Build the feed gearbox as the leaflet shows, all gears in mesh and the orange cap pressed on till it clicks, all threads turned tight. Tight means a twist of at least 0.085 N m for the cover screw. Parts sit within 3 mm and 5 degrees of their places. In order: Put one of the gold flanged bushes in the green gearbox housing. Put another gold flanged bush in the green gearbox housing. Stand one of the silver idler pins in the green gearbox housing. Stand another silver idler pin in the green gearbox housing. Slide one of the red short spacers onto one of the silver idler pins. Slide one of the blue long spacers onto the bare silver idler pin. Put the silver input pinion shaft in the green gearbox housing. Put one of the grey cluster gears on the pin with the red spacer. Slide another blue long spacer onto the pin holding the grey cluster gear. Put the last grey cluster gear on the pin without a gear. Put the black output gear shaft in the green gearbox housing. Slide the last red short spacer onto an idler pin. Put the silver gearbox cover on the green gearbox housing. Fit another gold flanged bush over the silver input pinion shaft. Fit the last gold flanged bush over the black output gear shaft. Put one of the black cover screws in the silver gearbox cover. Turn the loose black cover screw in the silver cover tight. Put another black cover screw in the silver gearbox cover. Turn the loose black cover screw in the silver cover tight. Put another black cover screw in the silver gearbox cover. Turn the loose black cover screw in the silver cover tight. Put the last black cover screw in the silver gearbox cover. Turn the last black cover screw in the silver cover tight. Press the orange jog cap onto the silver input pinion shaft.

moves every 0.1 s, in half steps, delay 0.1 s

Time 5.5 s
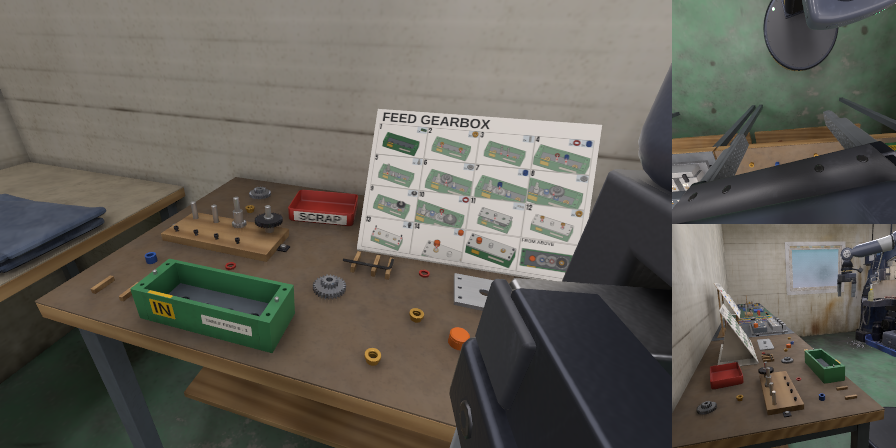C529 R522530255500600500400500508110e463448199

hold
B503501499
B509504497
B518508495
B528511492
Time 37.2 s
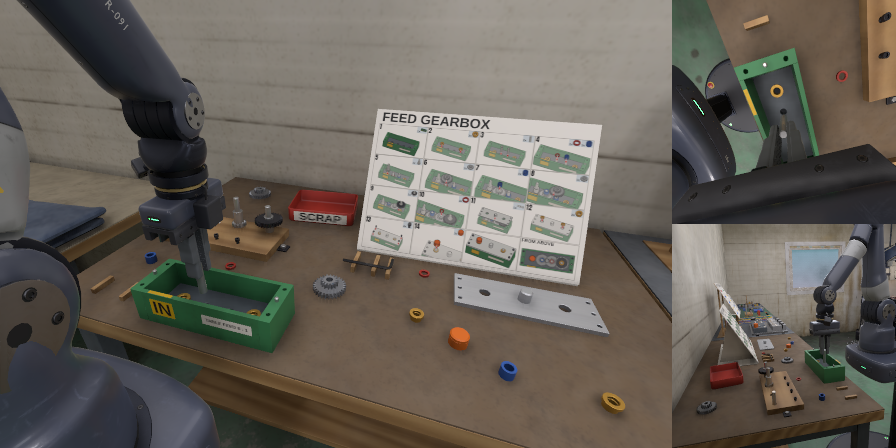C529 R451579354500600500526500596011e444450307

R502506499
hold
hold
hold
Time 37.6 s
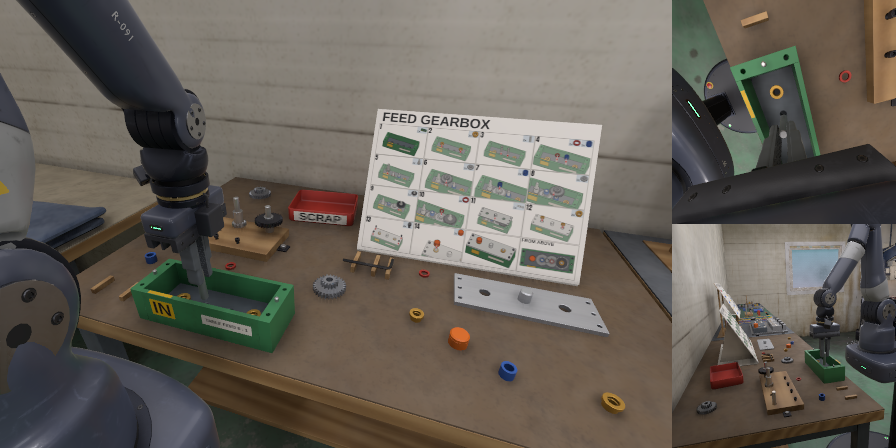C529 R451581354500600500526500596011e445450310

hold
hold
hold
hold
hold
R500500500
hold
R500500500
R500500500
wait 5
R501512497
R501522497
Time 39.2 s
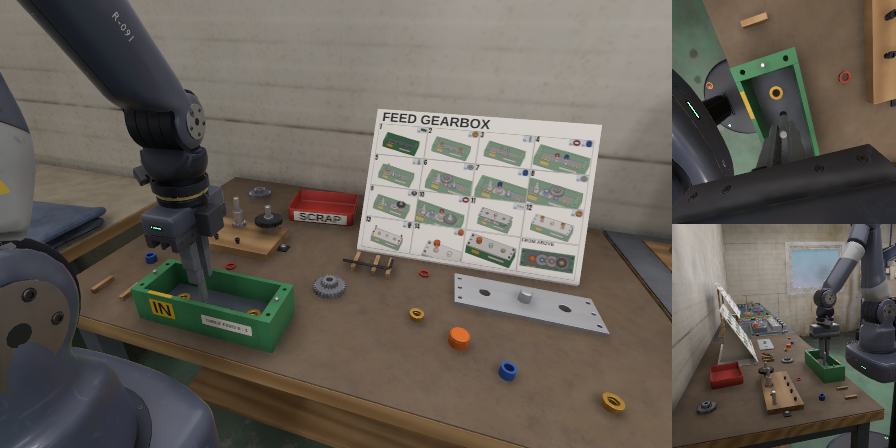C529 R451581354500600500526500596011e445450310

R502522499
R502516499
R499518498
R501522497
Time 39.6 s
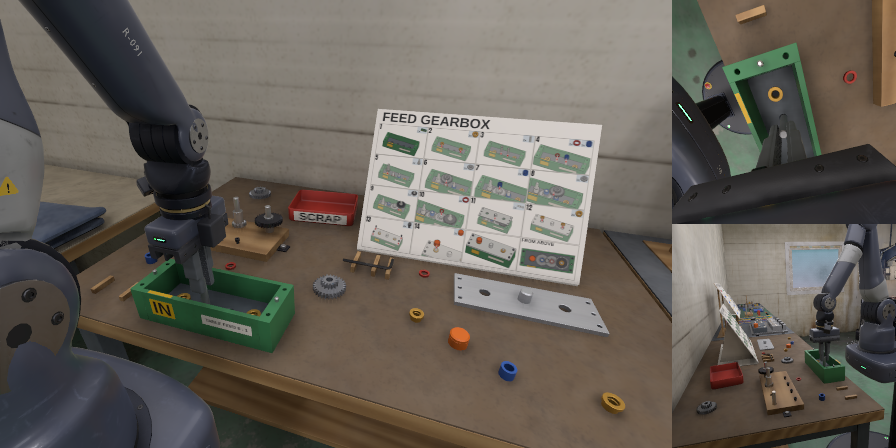C529 R451586354500600500526500596011e446452315

R502516499
hold
hold
R502502499500500500510
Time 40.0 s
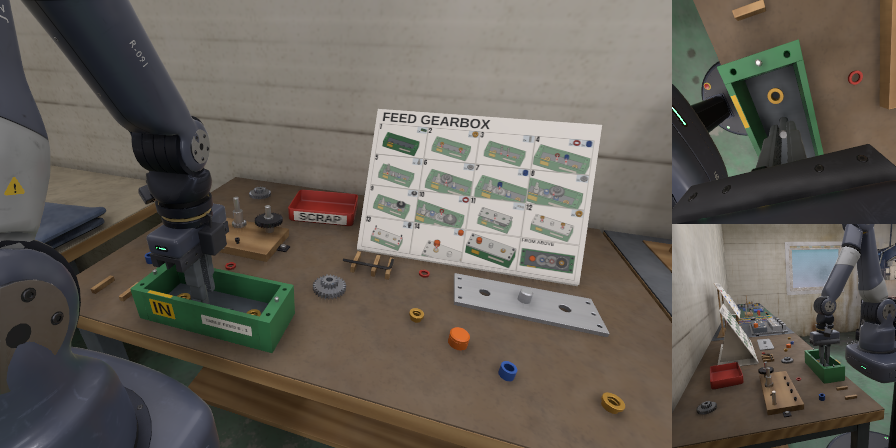C529 R451588354500600500526500596011e446453318

hold
hold
hold
hold
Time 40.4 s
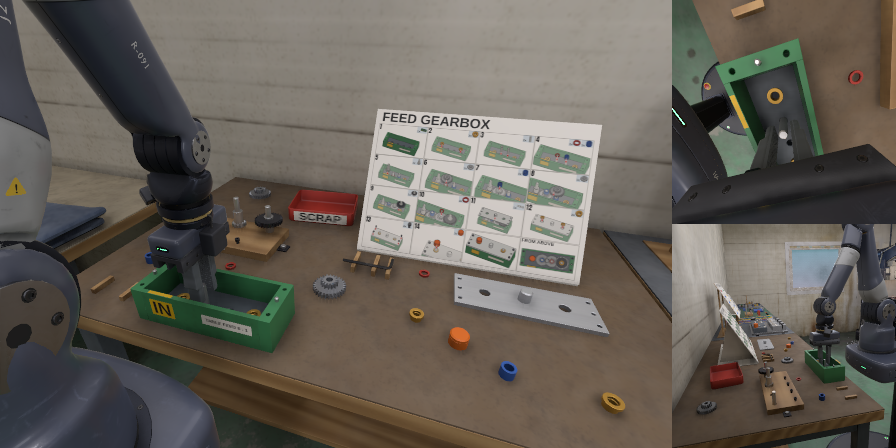C529 R451589354500600500526500596021e446453319

hold
R499466498
R500432500
R498410505500502500500
R493402515500504500500
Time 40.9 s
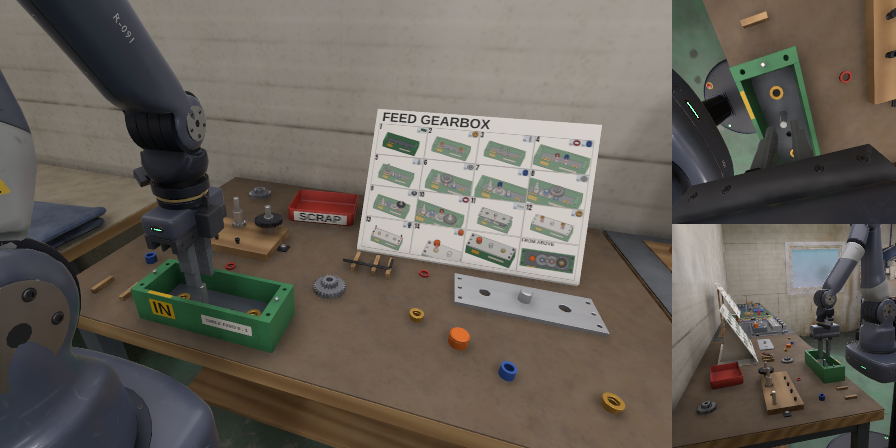C529 R451579354500600500527500596021e445450310

R482414543500506500500
R473436570498510501511
R465458590498514501500
R461478597500516500500
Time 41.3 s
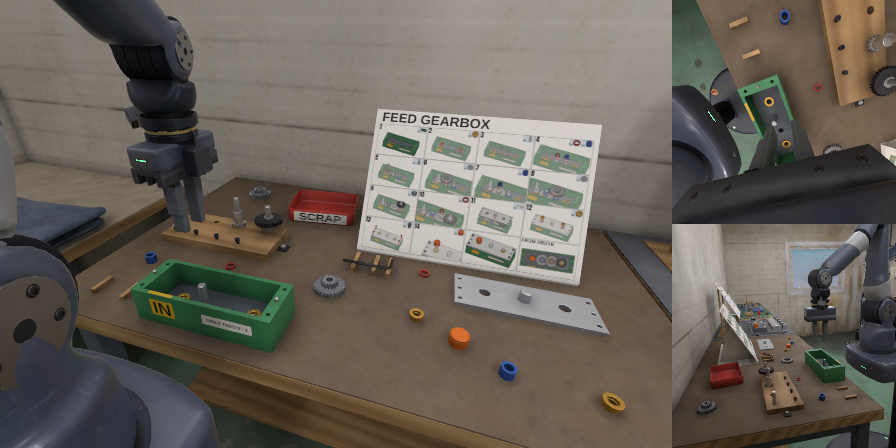C529 R446562365500600500533500595027e442448299

R458492601500516500500
R458500601501514502500
R460508600501514502500
R460516598501516502500
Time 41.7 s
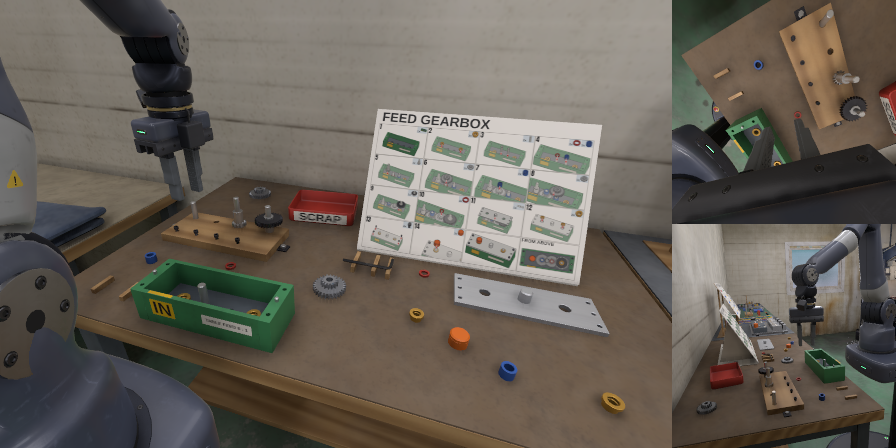C529 R437561387500600499543500590032e441452316

R460522598503516501500
R461526597502516499500
R463534595502514499500
R464540588503514501500
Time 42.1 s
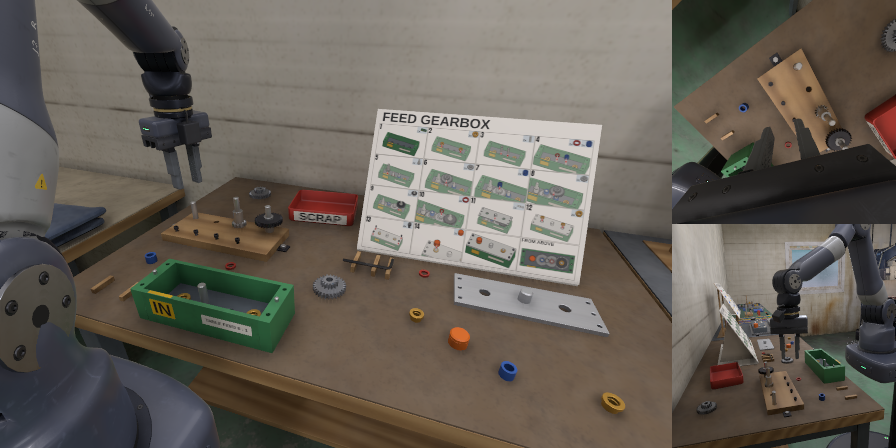C529 R427566409501600499554500584032e437461335

R471546577503512501500
R475546560501510502500
R484540538
R494530519502502499500
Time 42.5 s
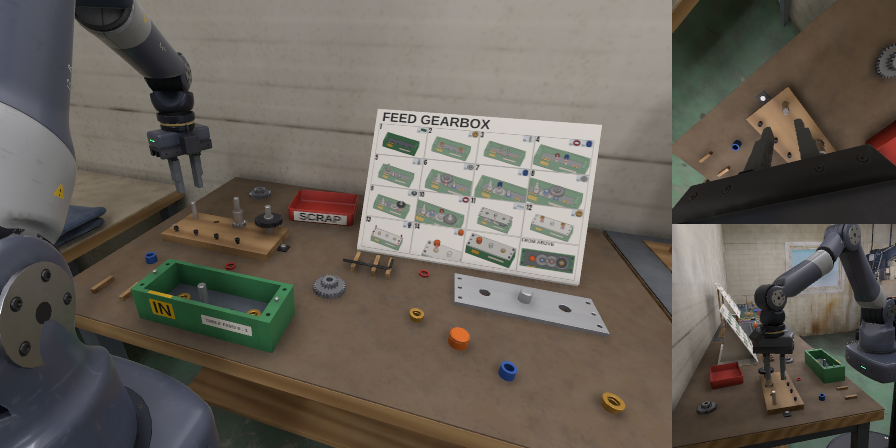C529 R421577425500600499561501579032e433473351

R498520507
R500512500
R502506499
hold
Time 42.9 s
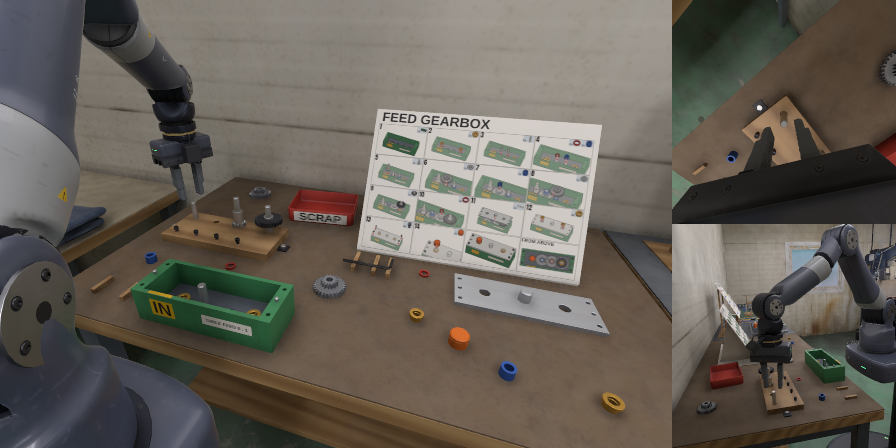C529 R420581426501600500561500579032e432477355

hold
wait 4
R502496495
hold
hold
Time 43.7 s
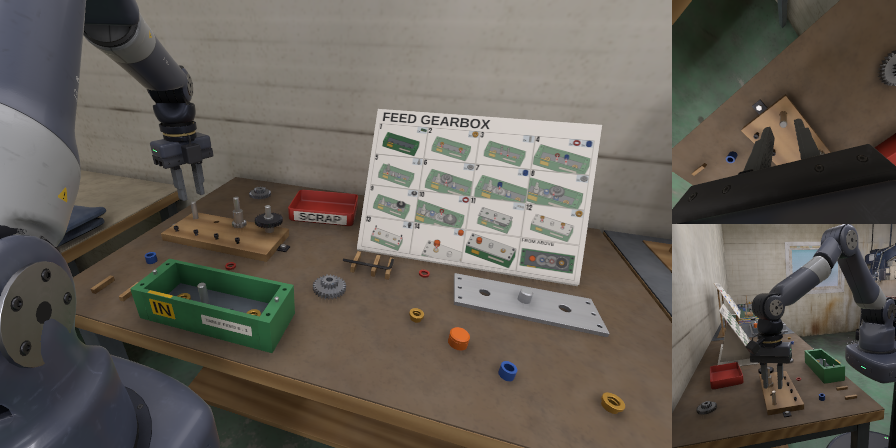C529 R420581426501600500561500579032e432477355

hold
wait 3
R501514497
R501530497
R500534496
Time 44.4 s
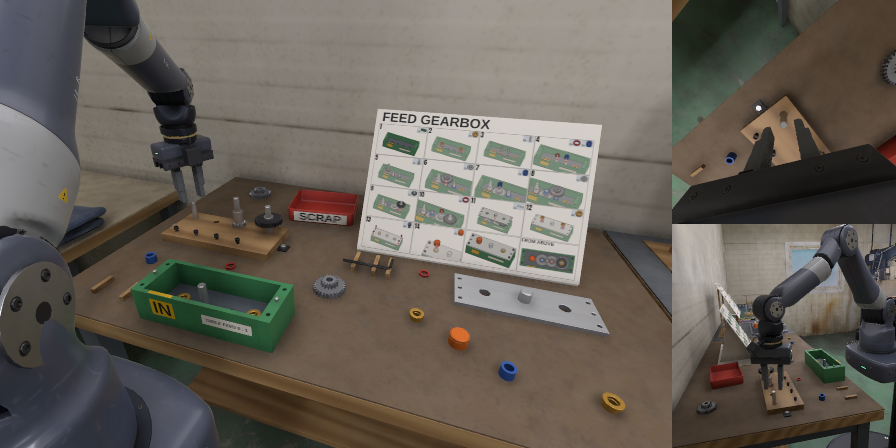C529 R420583426501600500561500579032e432477356

R501528497
R501516497
R501504497
hold
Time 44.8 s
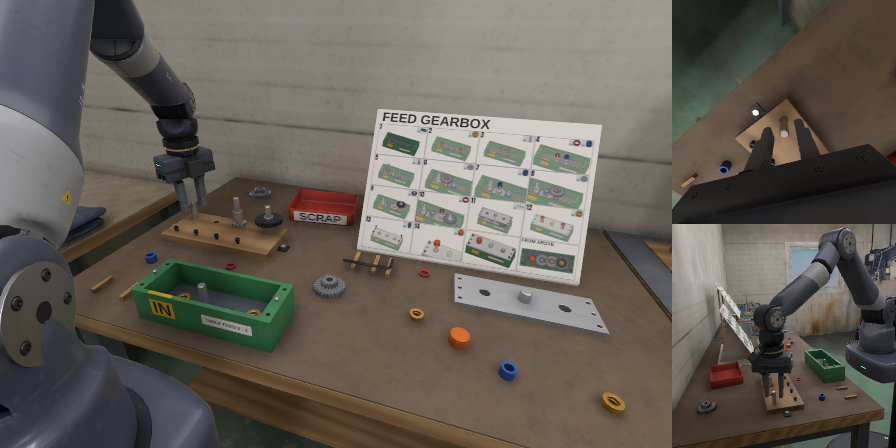C529 R420589426501600500561500579032e431480358

R499498498501502502468
hold
R501498497500500500500
hold
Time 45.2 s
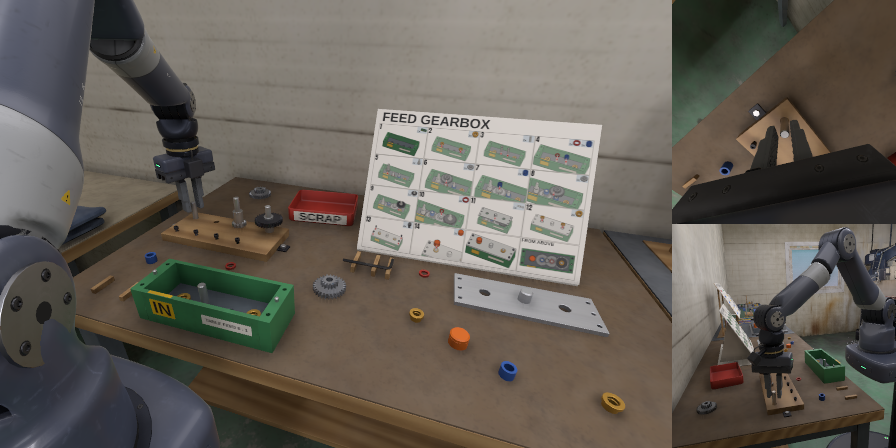C529 R420589426500600500562500579016e431480358

hold
R501498497
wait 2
R501468497
R502436495
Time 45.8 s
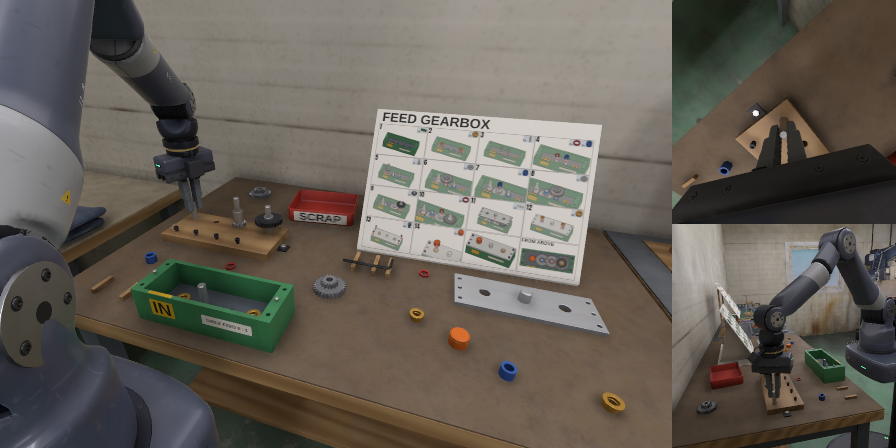C529 R420589426500600500562500579011e431480358

R513418484500498500500
R526416471500496500500
R543428454500492500500
R556442437500488500500
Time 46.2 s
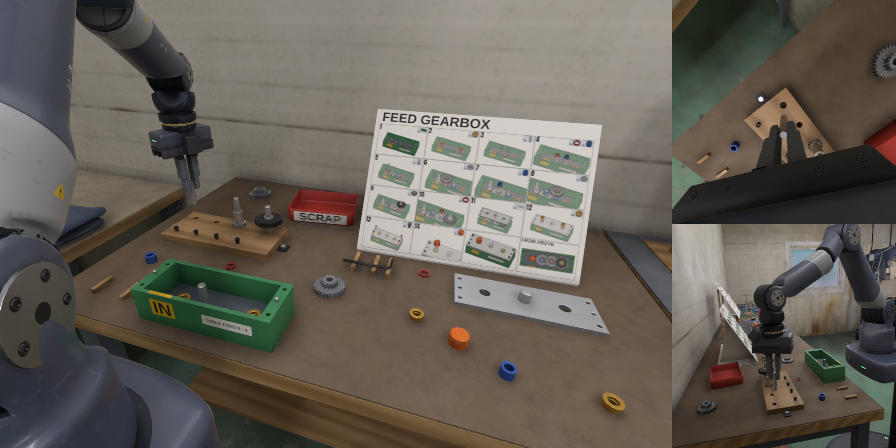C529 R423573423500600500560500580011e434472350

R560458427500488500500
R560466420500488500500
R559476416500488500500
R557480413499486498500
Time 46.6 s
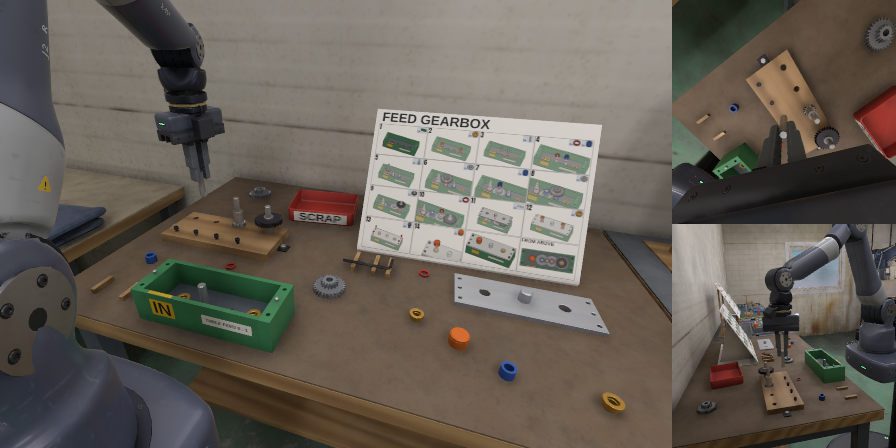C529 R435563408500600501553500585011e440460335

R554486410497486499500
R550490411498486501500
R547494408500486500500
R544498405499488498500
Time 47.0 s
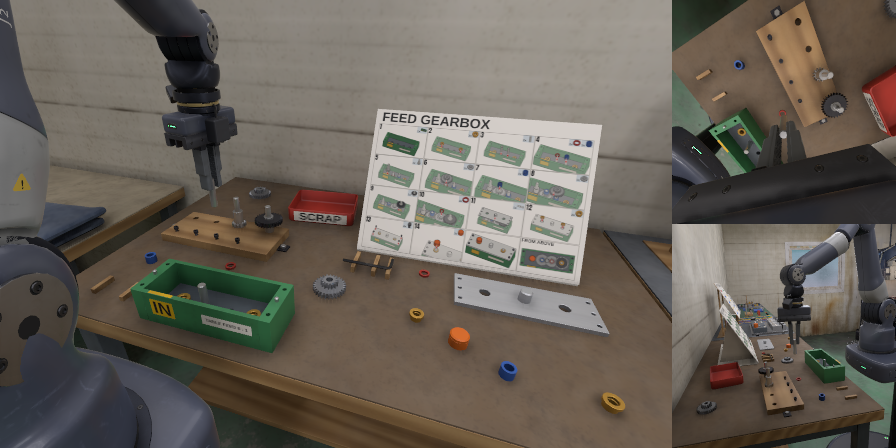C529 R447560389499600500544500590011e444453319

R541504404499488498500
R537510405499486498500
R530516403498486501500
R527524407498488501500
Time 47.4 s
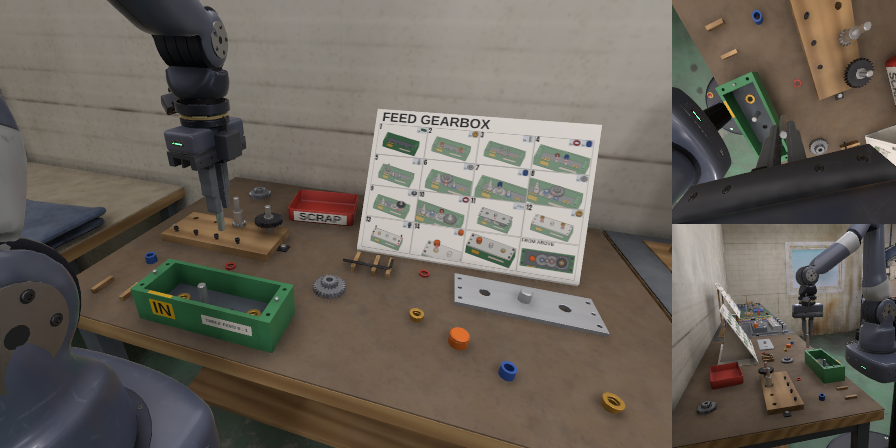C529 R457561369500600501534499594011e444449303

R521538424499490498500
R514550446499492498500
R507558472
R503560490
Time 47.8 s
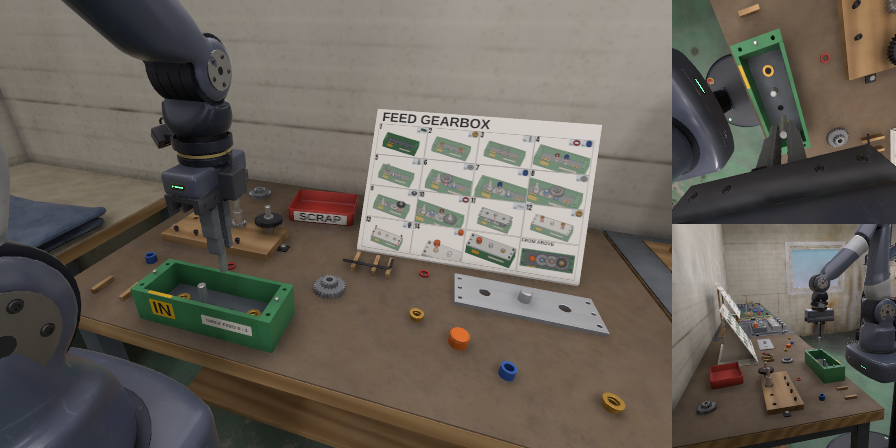C529 R461569352500600500527500596011e444448297

R502548499
R500532500
R500520500
R502512499
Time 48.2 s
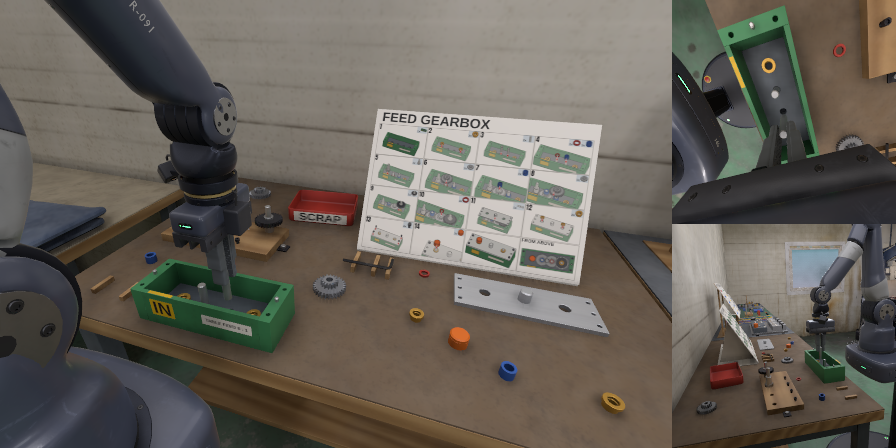C529 R462579351500600500527500596011e447450307

R502506499
hold
hold
R500498500
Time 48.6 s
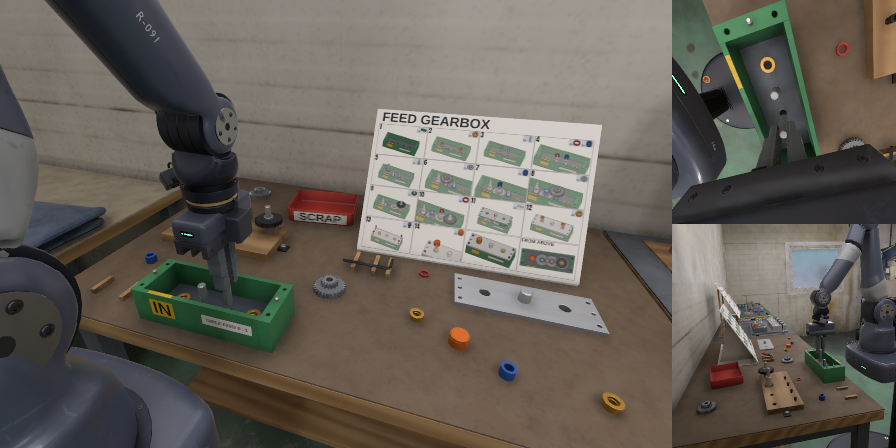C529 R462581351500600500527500596011e448450309

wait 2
R500500500
R501500502
hold
R500500500
hold
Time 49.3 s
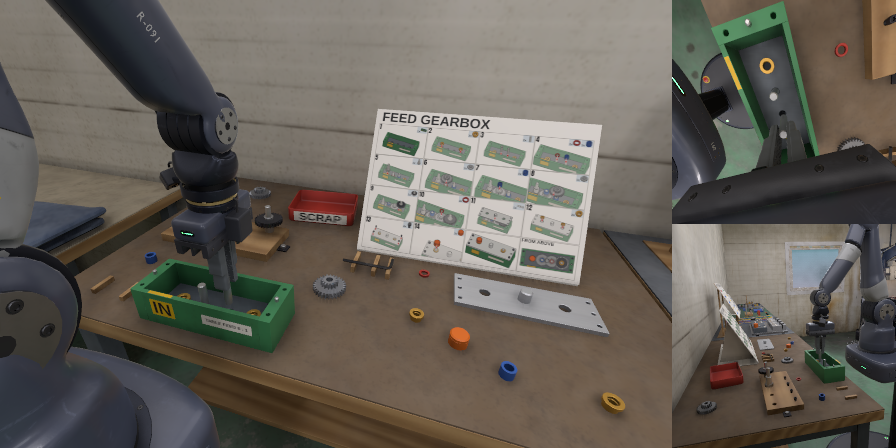C529 R462581351500600500527500596011e448450309

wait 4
R499510498
R497522497
R499522496
R499516498
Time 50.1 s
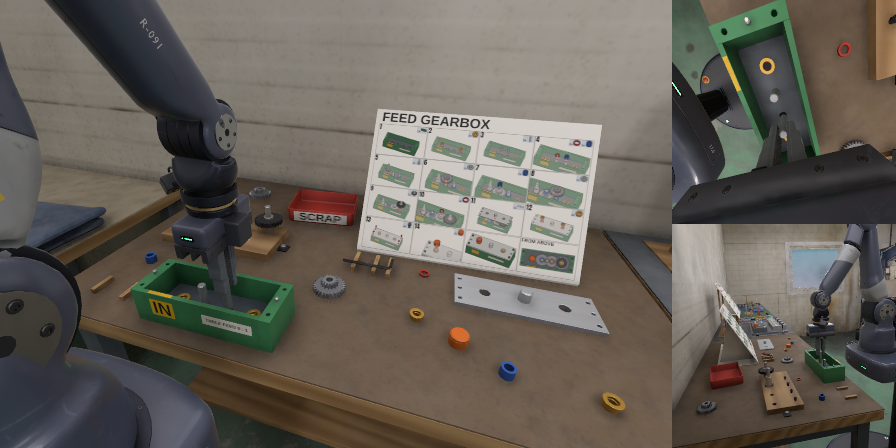C529 R461584351500600500527500596011e449451312

R500518500
R500522500
R501514497
hold
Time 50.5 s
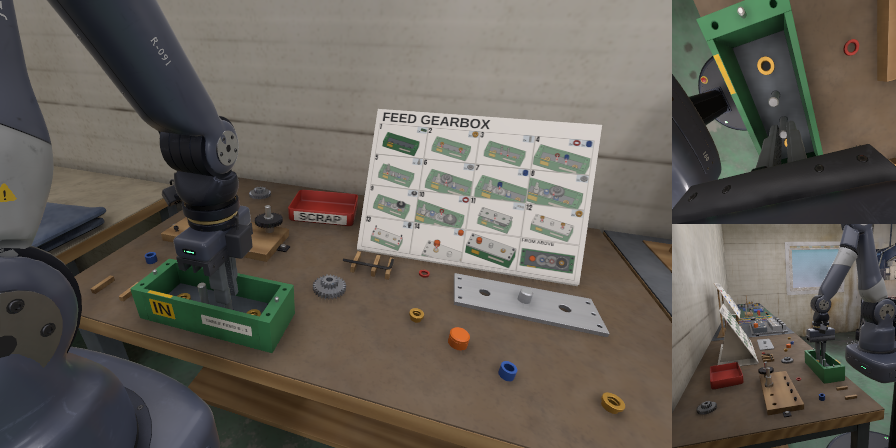C529 R461588351500600500527500596011e450453317

hold
R500502500498500501510
hold
R499502498500500500500
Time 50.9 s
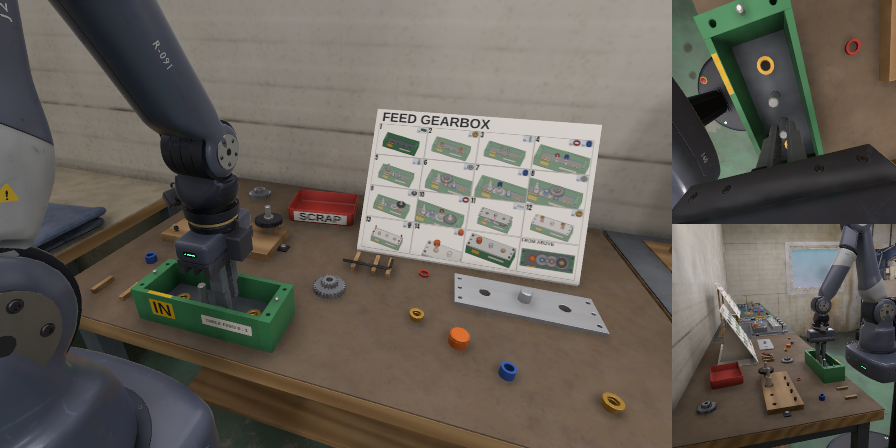C529 R461589351500600500527500596011e451453317

hold
R502498499
hold
hold
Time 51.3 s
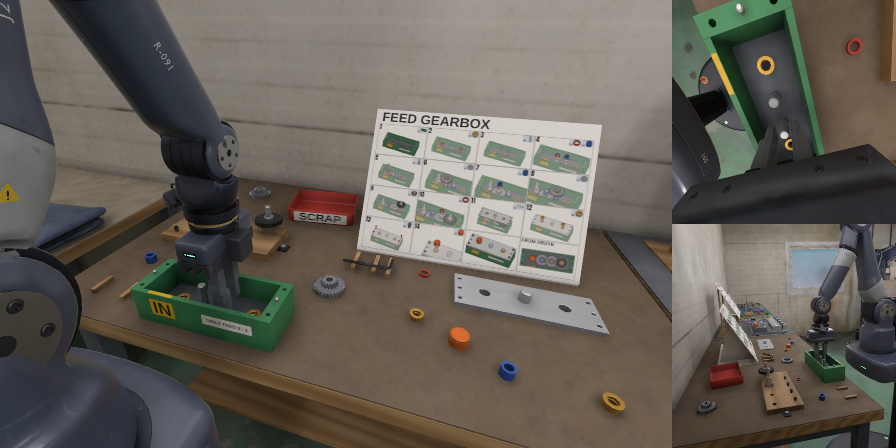C529 R461589351500600500527500596021e451453317

hold
R500472500
R500440500
R500420500500498500500
R498416507500492500500
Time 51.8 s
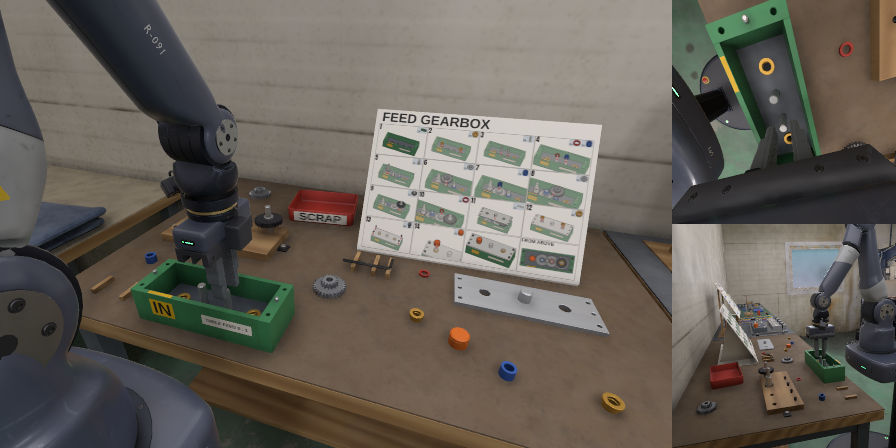C529 R461582351500600500527500596021e448451310

R493432526500476500500
R486460548500458500520
R482490566498444501500
R482514573498438501500
